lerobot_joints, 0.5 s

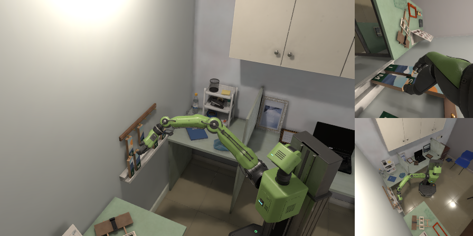R joints -31 129 54 44 62, 610 -584 944, 55 -46 -69, 60 80 -5, 54, tips 25 21 124, 20 90 126, 4 89 125, -10 38 59. Torso joints 395. Base. Camera 905 682 2050, -32 -76 -57, -92 38 1
{"j1.pos": -31.0, "j2.pos": 128.6, "j3.pos": 54.4, "j4.pos": 43.8, "j5.pos": 61.9, "grip.pos": 56, "thumb_x.pos": 24.7, "thumb_y.pos": 20.7, "thumb_z.pos": 124.2, "index_x.pos": 20.5, "index_y.pos": 89.8, "index_z.pos": 125.8, "middle_x.pos": 4.0, "middle_y.pos": 89.1, "middle_z.pos": 125.5, "ring_x.pos": -9.7, "ring_y.pos": 37.6, "ring_z.pos": 58.6, "t1.pos": 395.1, "forward.pos": 0.0, "left.pos": 0.0, "turn_left.pos": 0.0}

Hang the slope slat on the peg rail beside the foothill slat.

{"j1.pos": -30.3, "j2.pos": 126.8, "j3.pos": 59.2, "j4.pos": 34.2, "j5.pos": 61.3, "grip.pos": 56, "thumb_x.pos": 25.1, "thumb_y.pos": 20.2, "thumb_z.pos": 124.5, "index_x.pos": 20.5, "index_y.pos": 89.6, "index_z.pos": 125.8, "middle_x.pos": 3.9, "middle_y.pos": 89.0, "middle_z.pos": 125.5, "ring_x.pos": -9.7, "ring_y.pos": 37.7, "ring_z.pos": 58.6, "t1.pos": 395.1, "forward.pos": 0.0, "left.pos": 0.0, "turn_left.pos": 0.0}
